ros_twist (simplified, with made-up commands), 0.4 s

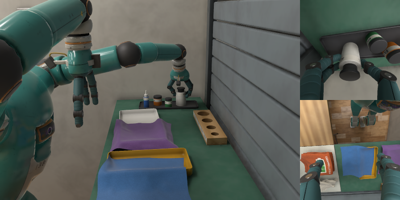R 327 -176 243, 0 0 -100, 0 100 0, 126, tips 0 -75 146, 12 74 147, -12 74 147. L 641 512 63, 10 36 -93, -97 24 -1, 42, tips 0 31 145, 12 -28 146, -12 -27 146. Base. Camera 484 -841 477, 0 95 -31, 100 -1 -3

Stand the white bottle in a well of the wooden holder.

right_twist: {linear: {x: 0.000, y: 0.000, z: 0.000}, angular: {x: 0.00, y: 0.00, z: 0.00}}
right_gripper: {position: 0.126}
right_thumb: {thumb_x: 0.000, thumb_y: 0.000, thumb_z: 0.000}
right_index: {index_x: 0.000, index_y: 0.000, index_z: 0.000}
right_middle: {middle_x: 0.000, middle_y: 0.000, middle_z: 0.000}
left_twist: {linear: {x: 0.001, y: -0.002, z: 0.043}, angular: {x: 0.00, y: 0.00, z: -0.11}}
left_gripper: {position: 0.027}
left_thumb: {thumb_x: 0.000, thumb_y: 0.000, thumb_z: 0.000}
left_index: {index_x: 0.000, index_y: 0.000, index_z: 0.000}
left_middle: {middle_x: 0.000, middle_y: 0.000, middle_z: 0.000}
cmd_vel: {linear: {x: 0.000, y: 0.000}, angular: {z: 0.000}}
